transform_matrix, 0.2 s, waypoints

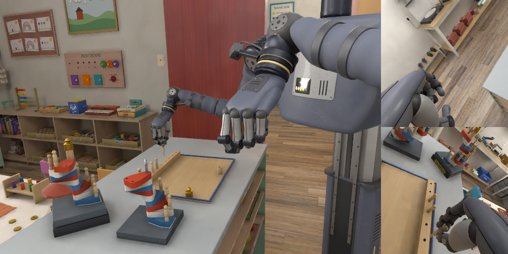R 244 -660 131, 0 -1 -100, 96 29 0, 4, tips 15 36 124, 24 54 126, 6 55 125, -9 40 62, -21 39 56. L 453 114 354, 0 0 -100, -98 -18 0, 9, tips 18 -30 106, 18 -64 107, 7 -44 74, -10 -40 66, -22 -39 59. Base. Camera 782 494 541, -49 -83 -26, -85 52 -5
right matrix: -0.285 0.958 0.001 0.244 0.958 0.285 -0.005 -0.660 -0.006 0.000 -1.000 0.131; gripper: 0.004; thumb: 0.015 0.036 0.124; index: 0.024 0.054 0.126; middle: 0.006 0.055 0.125; ring: -0.009 0.040 0.062; little: -0.021 0.039 0.056
left matrix: 0.183 -0.983 0.001 0.453 -0.983 -0.183 -0.004 0.114 0.004 -0.001 -1.000 0.354; gripper: 0.009; thumb: 0.018 -0.030 0.106; index: 0.018 -0.064 0.107; middle: 0.007 -0.044 0.074; ring: -0.010 -0.040 0.066; little: -0.022 -0.039 0.059
base: 0.000 0.000 0.000

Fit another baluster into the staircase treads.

right matrix: -0.226 0.974 0.008 0.263 0.974 0.226 0.000 -0.636 -0.002 0.008 -1.000 0.173; gripper: 0.000; thumb: 0.016 0.045 0.121; index: 0.023 0.049 0.124; middle: 0.006 0.052 0.123; ring: -0.009 0.040 0.059; little: -0.021 0.039 0.054
left matrix: 0.182 -0.983 0.001 0.453 -0.983 -0.182 -0.004 0.115 0.004 0.000 -1.000 0.353; thumb: 0.018 -0.029 0.106; little: -0.021 -0.040 0.059
base: 0.000 0.000 0.001
